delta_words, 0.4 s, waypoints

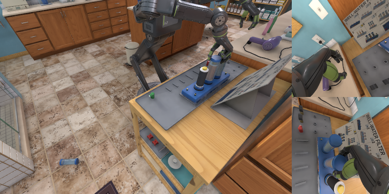R 372 394 681, -21 98 0, 98 21 -1, 54, tips 17 13 125, 24 82 125, 6 82 125, -10 43 56, -22 42 51. L 666 331 992, 2 100 -3, -62 4 79, 41, tips 15 -19 124, 23 -74 126, 6 -75 126, -10 -40 66, -22 -39 60. Base. Camera 1379, -2 70 71, 100 3 0

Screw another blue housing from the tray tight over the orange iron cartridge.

R right 2 up 22 near 1 ccw 1 open 20t499489500i499510500m500510500r500498505l500498505 L right 0 tipaway 0 close 1t500501500i500499500m500500500r500500500l500500499 B500500500
